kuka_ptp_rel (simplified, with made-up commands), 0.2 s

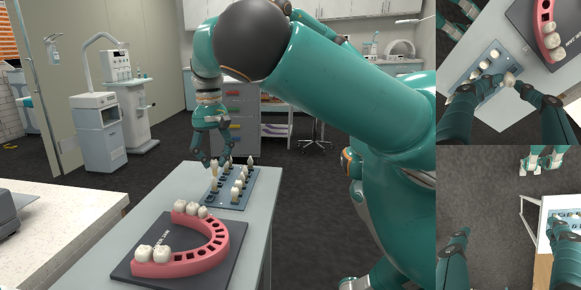R joints 154 100 -88 112 -56 113 140, 371 -327 252, 0 0 -100, 0 100 0, 126, tips 0 -75 146, 12 74 147, -12 74 147. L joints 146 58 -103 100 -60 79 108, 490 91 118, 0 -1 -100, 73 69 0, 23, tips 0 17 146, 12 -16 147, -12 -31 147. Torso joints 378. Base. Camera 272 701 391, 30 -89 -34, -95 -30 -6

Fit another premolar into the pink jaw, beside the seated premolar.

L: PTP_REL {A1 0.87, A2 6.08, A3 -1.60, A4 4.15, A5 -0.72, A6 0.05, A7 6.18}
L: GRIP(20.0)
